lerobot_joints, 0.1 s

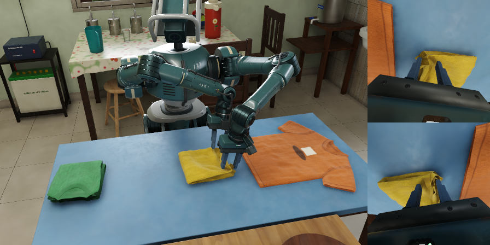R joints 118 -12 -112 95 105 -75 99, 362 89 847, 24 -18 -95, 0 98 -18, 37. L joints 110 26 -118 89 -61 68 52, 486 90 847, -7 -17 -98, 0 -99 17, 36. Torso joints 266. Base. Camera 1347 -218 1578, -84 15 -52, 19 98 -4
{"right_j1.pos": 118.1, "right_j2.pos": -12.3, "right_j3.pos": -112.0, "right_j4.pos": 95.2, "right_j5.pos": 104.7, "right_j6.pos": -74.6, "right_j7.pos": 98.8, "right_grip.pos": 34, "left_j1.pos": 110.5, "left_j2.pos": 26.4, "left_j3.pos": -117.5, "left_j4.pos": 89.0, "left_j5.pos": -61.1, "left_j6.pos": 67.9, "left_j7.pos": 51.7, "left_grip.pos": 33, "t1.pos": 266.3, "forward.pos": 0.0, "left.pos": 0.0, "turn_left.pos": 0.0}

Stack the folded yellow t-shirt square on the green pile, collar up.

{"right_j1.pos": 118.0, "right_j2.pos": -10.3, "right_j3.pos": -111.4, "right_j4.pos": 97.6, "right_j5.pos": 102.8, "right_j6.pos": -71.4, "right_j7.pos": 100.8, "right_grip.pos": 43, "left_j1.pos": 111.6, "left_j2.pos": 24.5, "left_j3.pos": -118.8, "left_j4.pos": 88.4, "left_j5.pos": -62.2, "left_j6.pos": 70.0, "left_j7.pos": 53.2, "left_grip.pos": 43, "t1.pos": 266.3, "forward.pos": 0.0, "left.pos": 0.0, "turn_left.pos": 0.0}
